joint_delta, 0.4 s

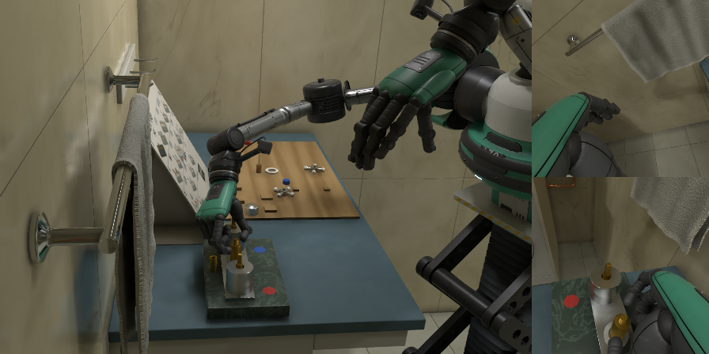R joints 80 42 -76 69 109 -54 -12, 619 -139 76, -25 36 -90, 82 57 0, 26, tips 16 18 106, 16 75 108, 6 43 73, -10 40 64, -22 40 57. L joints 99 40 -46 93 62 -108 37, 561 206 402, 0 0 -100, -100 0 0, 96, tips 15 12 123, 21 -106 124, 4 -106 125, -13 -107 122, -28 -104 102. Torso joints 212. Base. Camera 1053 780 669, -43 -81 -39, -89 45 5

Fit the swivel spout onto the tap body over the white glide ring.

R531510485513511490516501t500500500i500500500m500500501r500500501l500500502 L500500500499500500500500 B500500500
